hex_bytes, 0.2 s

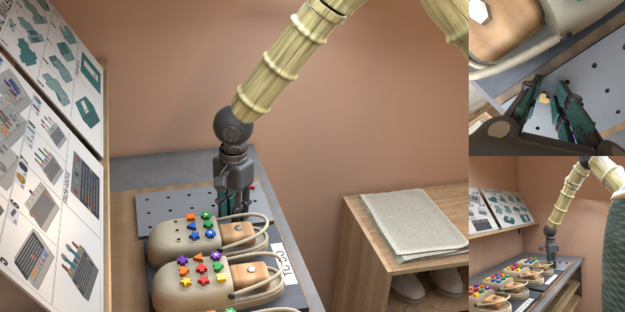R -1 827 1094, 0 100 0, -77 0 64, 27. Camera 870, 0 52 85, 100 0 0

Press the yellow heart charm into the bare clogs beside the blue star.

801800800800800800C24
